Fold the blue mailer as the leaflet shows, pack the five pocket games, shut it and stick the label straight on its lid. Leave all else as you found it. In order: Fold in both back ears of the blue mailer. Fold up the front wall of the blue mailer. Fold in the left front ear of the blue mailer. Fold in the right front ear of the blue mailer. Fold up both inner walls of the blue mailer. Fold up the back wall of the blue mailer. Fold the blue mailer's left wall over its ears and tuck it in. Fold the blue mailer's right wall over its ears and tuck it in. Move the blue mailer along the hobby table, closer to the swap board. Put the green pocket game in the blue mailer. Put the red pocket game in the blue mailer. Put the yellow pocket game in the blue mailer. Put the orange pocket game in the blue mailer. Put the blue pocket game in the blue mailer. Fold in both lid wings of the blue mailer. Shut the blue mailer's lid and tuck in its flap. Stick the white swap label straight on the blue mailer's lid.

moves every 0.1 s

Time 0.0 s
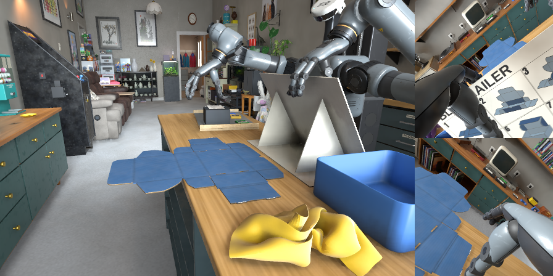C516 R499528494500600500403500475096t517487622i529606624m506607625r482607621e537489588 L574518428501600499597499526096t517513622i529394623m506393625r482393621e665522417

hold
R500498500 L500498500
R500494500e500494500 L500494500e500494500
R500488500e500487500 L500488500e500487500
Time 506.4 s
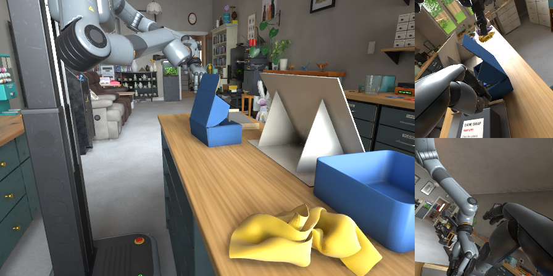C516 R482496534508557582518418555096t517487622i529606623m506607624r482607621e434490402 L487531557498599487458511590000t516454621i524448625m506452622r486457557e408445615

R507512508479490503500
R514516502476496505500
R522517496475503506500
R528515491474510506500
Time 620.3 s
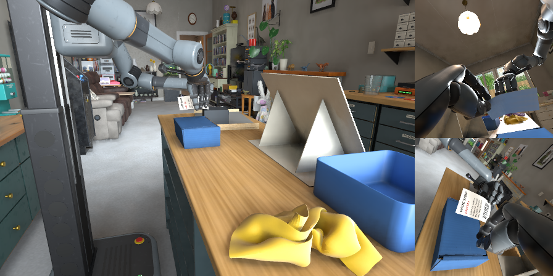C516 R493535478504598520521479596000t517540624i524552625m506551624r487551621e444468371 L496532515503532405467590530000t517462623i524447625m506446624r486457556e407514579

Rt501506497i500496498m500498499 Lt500503500i500496500m500496500
Rt501509497i499494498 Lt500510500i501489500m500491500r500501504
Rt501510497i499494498m500497499 Lt500517500i501485500m500487501r500503506
Rt501510497m500498499 Lt501517500i501488500r500502507
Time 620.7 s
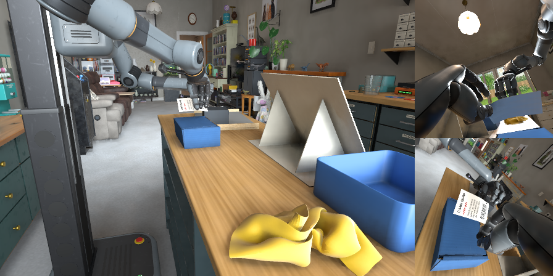C516 R493535478504598520521479596000t517541623i524551625m506550624r487551621e444468371 L496532515503532405467590530024t517475623i525434625m506435624r487459561e407514579

Lt501514500r500501506
Lr500500504
Lm500499500r500500503
Lt500501500
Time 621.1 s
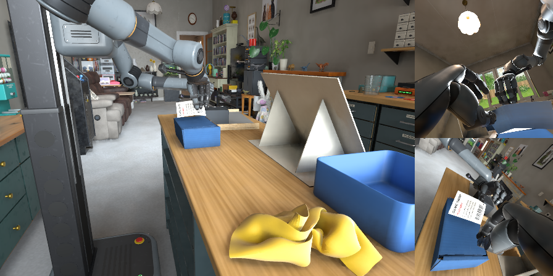C516 R493535478504598520521479596000t516542623i524551625m506550624r487551621e444468371 L496532515503532405467590530038t517485623i526431625m506431625r487460566e407514579

Lt500498500
Lt499497500
Lt499496500
Lt499496500
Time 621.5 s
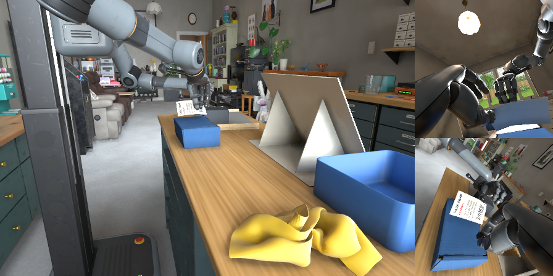C516 R493535478504598520521479596000t516542623i524551625m506550624r487551621e444468371 L496532515503532405467590530035t517482623i526431625m506431625r487460566e407514579

Lt500496500
Lt500496501
hold
L499500500t500497500
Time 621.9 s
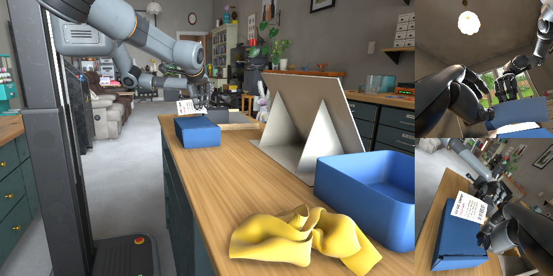C516 R493535478504598520521479596000t516542623i524551625m506550624r487551621e444468371 L496532515503532405467590530031t517478624i526431625m506431625r487460566e407514579

hold
hold
hold
Lt500501500
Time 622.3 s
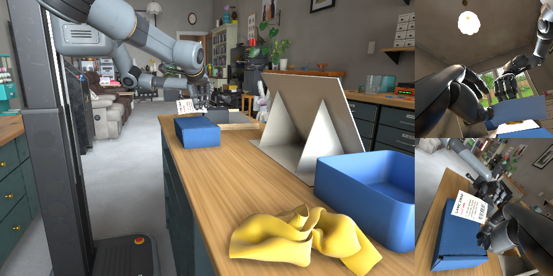C516 R493535478504598520521479596000t516542623i524551625m506550624r487551621e444468371 L496532515503532405467590530029t517476623i526431625m506431625r487460566e407514579

Li500497500m500497500
Lt503484500i501486500m500488500
Li502483501m500483503
Li501487501m500482502
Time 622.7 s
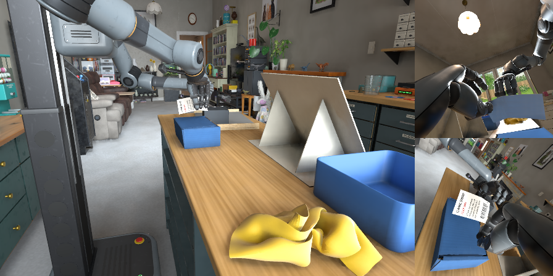C516 R493535478504598520521479596000t516542623i524551625m506550624r487551621e444468371 L496532515503532405467590530030t519463624i527416626m506417627r487460566e407514579

Li501493501m500482501
Li500495501m500485499
Li500495501m500486498
Li501494500
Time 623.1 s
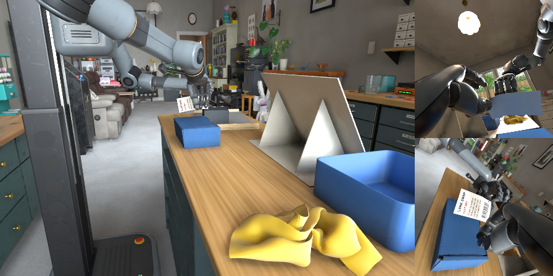C516 R493535478504598520521479596000t516542623i524551625m506550624r487551621e444468371 L496532515503532405467590530040t520460623i528409627m506398626r487460566e407514579

Li501492499
Li501492498m500499499
Li501493499
Li501495499
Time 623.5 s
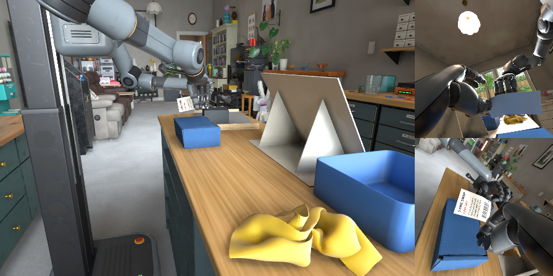C516 R493535478504598520521479596000t516542623i524551625m506550624r487551621e444468371 L496532515503532405467590530046t520460623i529399625m506396625r487460566e407514579

hold
Lt501494498i500498499
Lt505474486
hold
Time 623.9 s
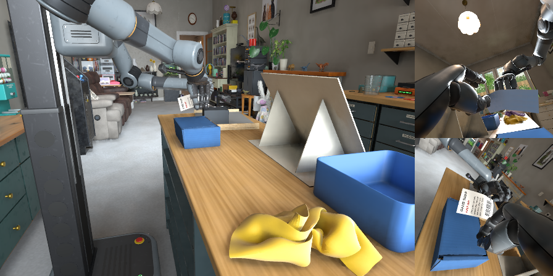C516 R493535478504598520521479596000t516542623i524551625m506550624r487551621e444468371 L496532515503532405467590530031t522445617i528400625m506396625r487460566e407514579

hold
hold
hold
hold
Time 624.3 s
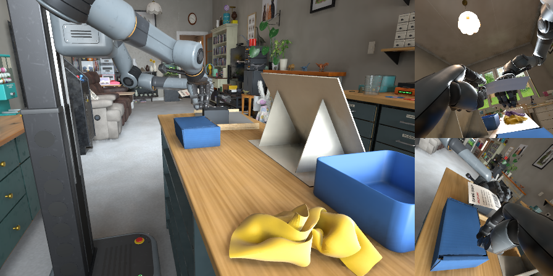C516 R493535478504598520521479596000t516542623i524551625m506550624r487551621e444468371 L496532515503532405467590530020t525434610i528401626m506396625r487460566e407514579

hold
hold
hold
hold
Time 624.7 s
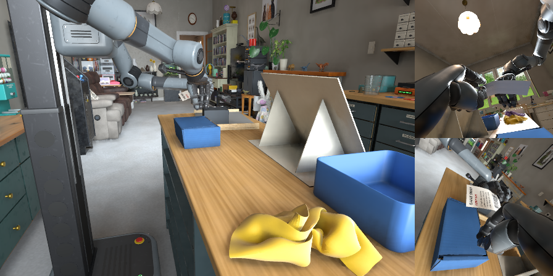C516 R493535478504598520521479596000t516542623i524551625m506550624r487551621e444468371 L496532515503532405467590530020t525434609i528401626m506396625r487460566e407514579

hold
hold
hold
hold
